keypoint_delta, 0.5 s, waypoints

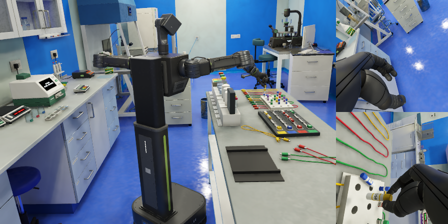R 658 510 1962, 40 85 -36, 70 -3 72, 3, tips 12 28 104, 13 50 105, 6 37 55, -8 35 49, -18 34 45. L -286 480 2263, 0 100 0, 10 0 -99, 36, tips 13 -15 105, 20 -64 105, 6 -64 105, -8 -34 55, -18 -33 50. Base. Camera 614, -2 32 95, 100 6 0

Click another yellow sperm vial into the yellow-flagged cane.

R491477348462527544461525531t501507498i501493498m500501499r499501499l500501499 L500500499501499501501499501t500500500m500499500r500500500l500500500 B500500500
